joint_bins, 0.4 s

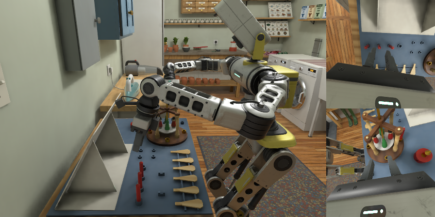R joints 70 69 -72 107 -59 65 -61, 411 -188 163, 0 71 -70, 100 0 0, 39. L joints 82 59 -68 84 -99 89 11, 538 362 192, 26 -6 -96, -20 -98 1, 27. Torso joints 368. Base. Camera 461 1005 562, -1 -94 -35, -100 1 0

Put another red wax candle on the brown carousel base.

128 128 128 128 128 128 128 90 96 150 129 119 132 82 88 64 128 128 128 128
